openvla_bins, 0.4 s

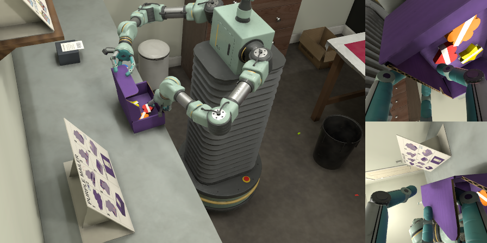R -279 -219 1819, -7 89 -45, 58 41 71, 41, tips 0 -27 147, 24 13 147, -24 19 147. L -111 -84 1953, -25 26 93, -92 24 -31, 34, tips 0 30 146, 20 -11 147, -20 -11 147. Base. Camera 2269, 6 -69 -72

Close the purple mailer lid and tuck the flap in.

127 127 128 128 195 88 70 128 128 128 128 128 128 129 125 128 130 103 103 128 128 128 111 128 128 128 130 127 128 125 127 128 128 128 128
